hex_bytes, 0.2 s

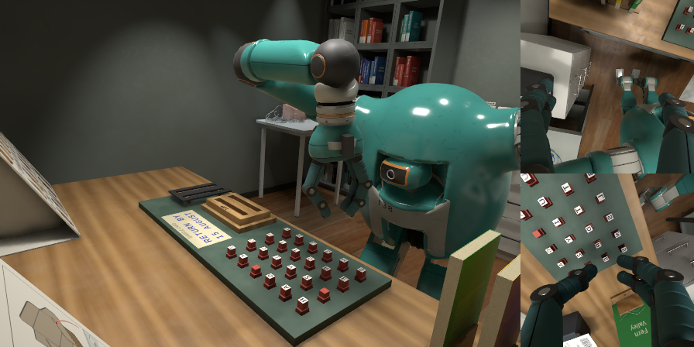R 141 218 547, 12 99 3, 96 -13 25, 24, tips 0 -21 145, 12 20 146, -12 20 146. L 472 54 484, -1 100 1, -77 -1 64, 126, tips 0 75 145, 12 -74 147, -12 -74 147. Base. Camera 376, 1 29 96, 100 -4 0

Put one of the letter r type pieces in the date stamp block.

7DF7D48478888498AACF3800800800800800800800800800800800800800800800000800800800800800800800800800800800800
